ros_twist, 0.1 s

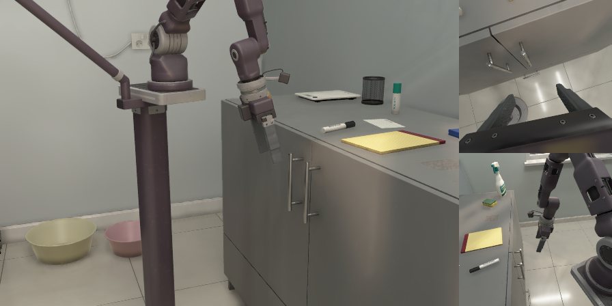R 442 79 850, 10 24 -97, 92 -39 0, 90. Camera 1317 -717 1168, -77 59 -26, 61 79 -1

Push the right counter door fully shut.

finished: true
